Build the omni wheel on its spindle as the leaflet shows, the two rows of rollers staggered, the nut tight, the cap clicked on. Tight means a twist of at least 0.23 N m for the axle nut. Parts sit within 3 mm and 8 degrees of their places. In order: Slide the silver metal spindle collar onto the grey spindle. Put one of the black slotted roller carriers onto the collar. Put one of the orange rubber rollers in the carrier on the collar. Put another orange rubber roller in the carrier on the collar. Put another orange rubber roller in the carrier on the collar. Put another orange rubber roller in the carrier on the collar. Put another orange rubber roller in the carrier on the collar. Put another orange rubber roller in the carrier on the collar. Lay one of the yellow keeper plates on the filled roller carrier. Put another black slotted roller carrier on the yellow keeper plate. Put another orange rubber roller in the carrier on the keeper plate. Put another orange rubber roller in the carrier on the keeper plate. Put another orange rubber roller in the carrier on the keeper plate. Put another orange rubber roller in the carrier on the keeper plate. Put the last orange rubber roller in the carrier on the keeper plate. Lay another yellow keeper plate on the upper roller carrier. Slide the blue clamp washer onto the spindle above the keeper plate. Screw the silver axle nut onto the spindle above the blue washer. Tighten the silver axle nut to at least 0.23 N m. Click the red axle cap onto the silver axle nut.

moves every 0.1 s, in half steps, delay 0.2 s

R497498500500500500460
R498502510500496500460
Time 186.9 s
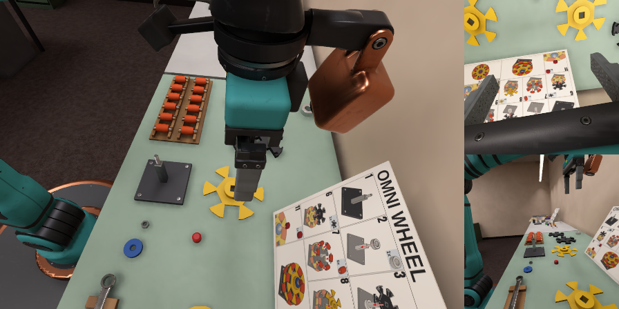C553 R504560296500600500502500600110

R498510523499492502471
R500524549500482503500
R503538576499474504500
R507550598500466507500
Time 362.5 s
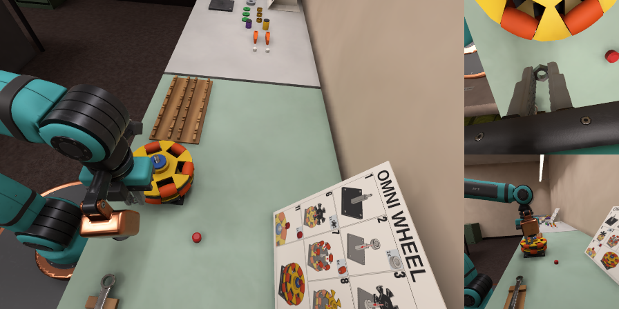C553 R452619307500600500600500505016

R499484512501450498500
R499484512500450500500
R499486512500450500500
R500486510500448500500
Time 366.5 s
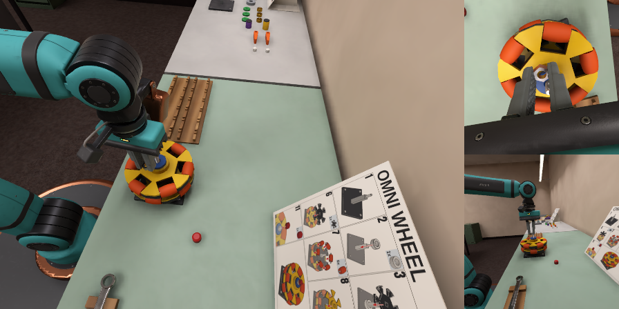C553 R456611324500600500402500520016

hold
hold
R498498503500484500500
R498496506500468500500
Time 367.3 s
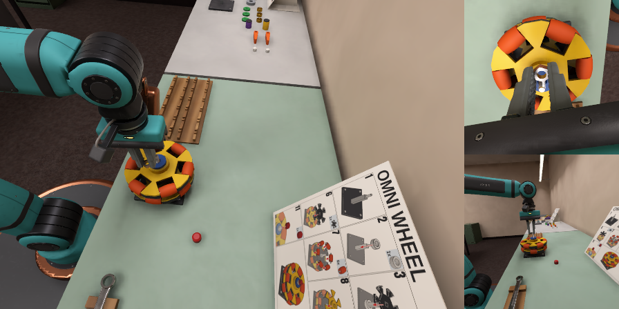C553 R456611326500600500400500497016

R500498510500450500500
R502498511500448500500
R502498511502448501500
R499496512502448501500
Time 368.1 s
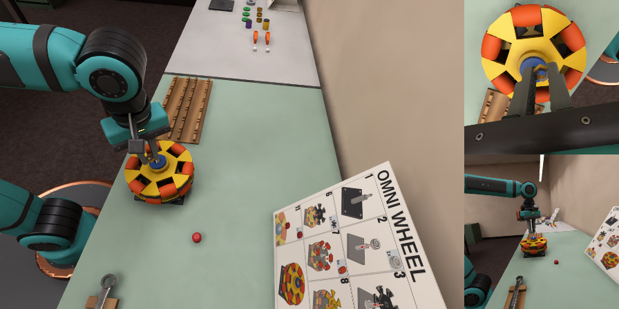C553 R457611329500600500417500444016

R499498512500448500500
R501496513500448500500
R502496511500448500500
R500496510500450500500
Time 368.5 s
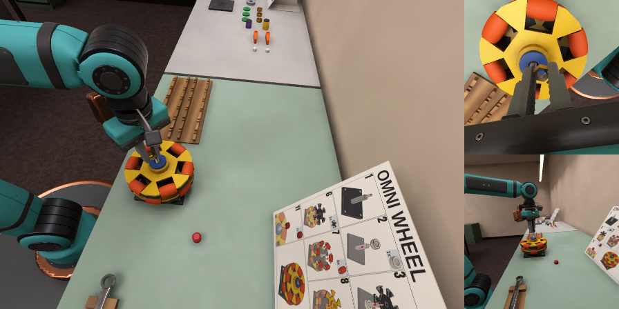C553 R457611331500600500437500423016

R500498510501450498500
R500498510501450498500
R500498510500450500500
R500496510500450500500
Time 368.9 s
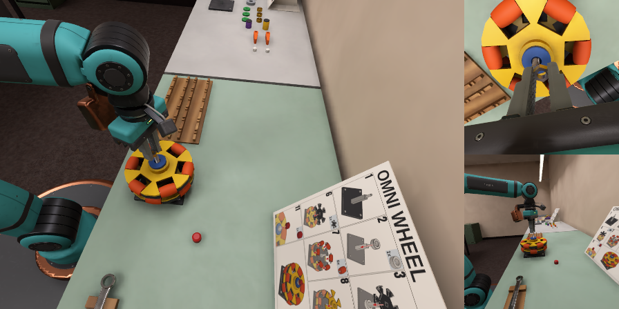C553 R458610332500600500461500408016

R500496510500456500500
R500496507500466500500
R499498504500480500500
R499498502500490500500
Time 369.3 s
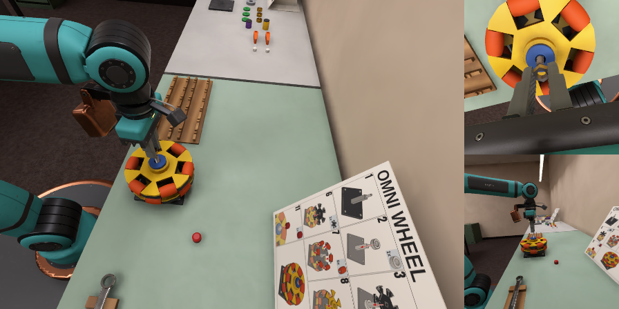C553 R458610334500600500487500401016

R497498500
hold
hold
R497510500
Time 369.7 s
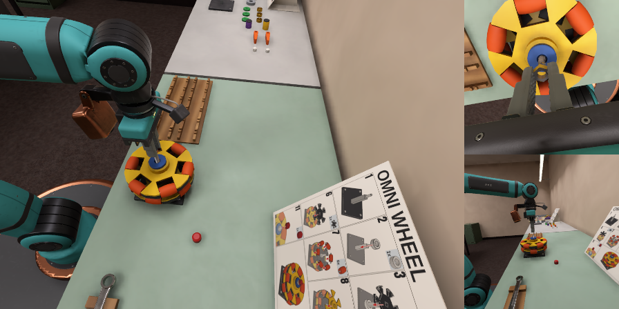C553 R458610334500600500493500400016

R497522500
R497530500
R498530499
R498528499
R498524499
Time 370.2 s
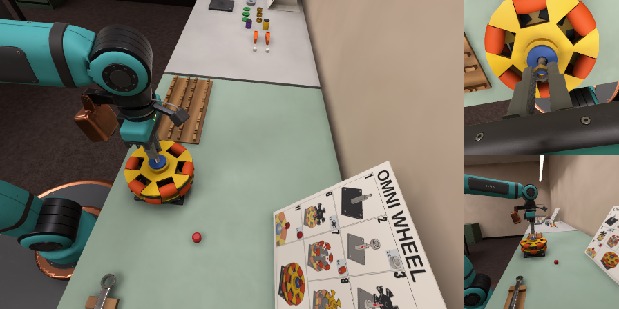C553 R458613335500600500493500400016

R499516502
R497508500
R497502500
hold
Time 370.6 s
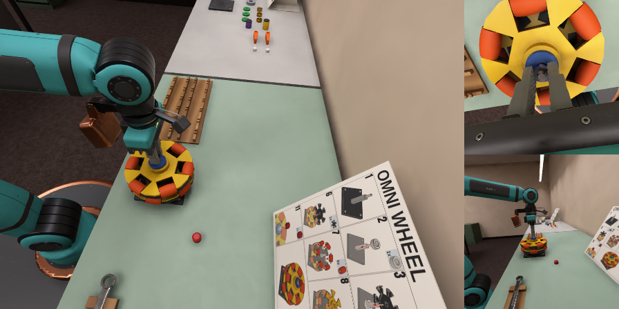C553 R458617334500600500493500400016

hold
R497500500500542500500
R497500500500586500500
R497500500500622500500
R497500500500636500500
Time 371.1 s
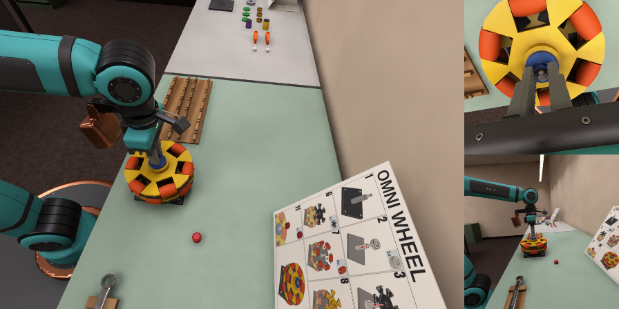C553 R458618334500600500489500401016

R497500500500640500500
R497500500500640500500
R497500500500640500500
R497500500500640500500
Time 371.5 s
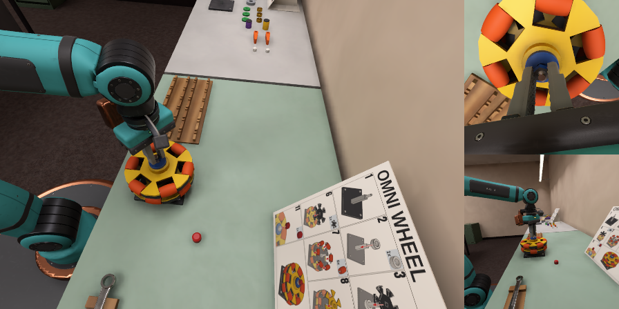C553 R458618334500600500428500431016

R497500500500640500500
R497500500500640500500
R497500500500640500500
R497500500500640500500
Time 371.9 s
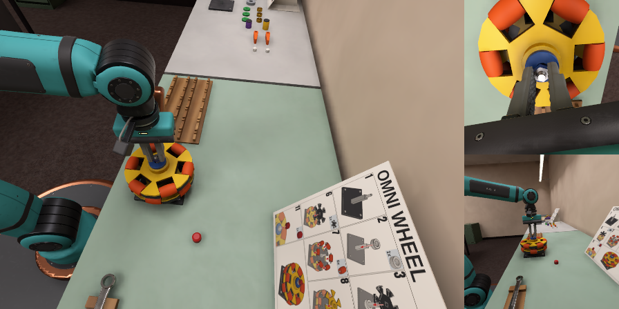C553 R458618334500600500400500502016

R497500500498640499500
R497500500498640499500
R497500500500640500500
R497500500500640500500
